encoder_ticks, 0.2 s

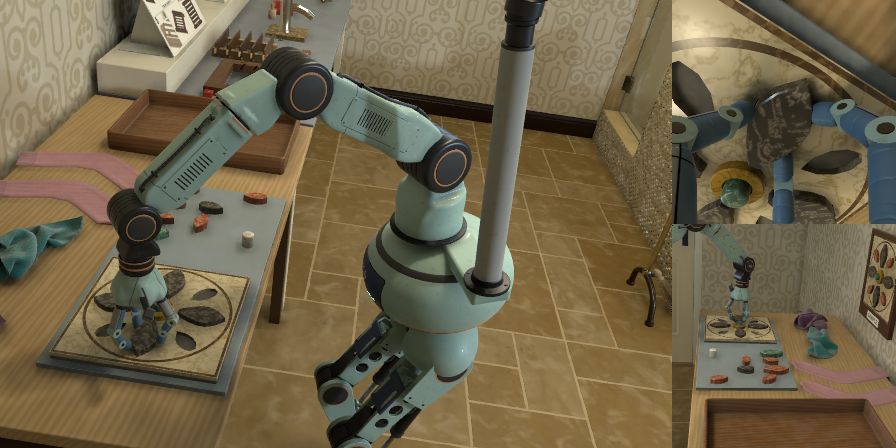R joints -18 48 77 -2 48 37, 550 190 42, -2 1 -100, 95 -30 -2, 50, tips 0 -35 147, 28 16 146, -28 16 146. Torso joints 271. Base. Camera 503 1180 921, -24 -81 -53, -97 21 12
1845,2589,2925,2026,2598,2464,50,0,-35,147,28,16,146,-28,16,146,271,0,0,2048

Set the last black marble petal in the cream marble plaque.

1845,2590,2925,2027,2597,2463,35,0,-27,144,23,10,144,-22,10,144,271,0,0,2048
